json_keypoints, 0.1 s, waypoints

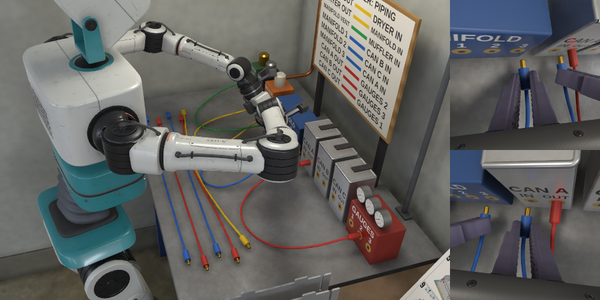R 583 -130 916, 48 20 -86, -23 -91 -34, 14. L 602 -55 915, 29 -52 -80, -22 -86 47, 14. Base. Camera -178 -1025 1815, 40 68 -61, 86 -51 0
{"right": {"points": [525.5, -153.8, 1018.5, 586.7, -114.2, 921.7, 578.8, -145.5, 910.0]}, "left": {"points": [567.1, 6.9, 1011.2, 598.5, -69.7, 922.7, 606.0, -40.4, 906.6]}, "base": [0.0, 0.0, 0.000]}

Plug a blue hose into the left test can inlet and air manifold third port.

{"right": {"points": [530.5, -153.7, 1007.0, 590.0, -120.7, 907.6, 585.4, -138.9, 900.8]}, "left": {"points": [574.3, 6.1, 1002.2, 607.2, -64.4, 910.3, 611.5, -47.3, 900.9]}, "base": [0.2, 0.1, 0.001]}
